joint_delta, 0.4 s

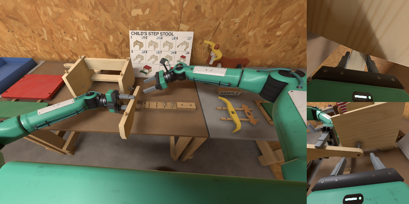R joints 85 27 -102 87 -28 35 106, 609 79 96, -10 90 -43, 99 9 -5, 77. L joints 43 62 -65 113 -17 44 5, 474 128 106, -2 -100 1, 29 0 96, 51. Torso joints 602. Base. Camera 132 6 538, 63 4 -77, 6 -100 0

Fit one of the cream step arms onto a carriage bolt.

L499505503498504507500490 B500500500
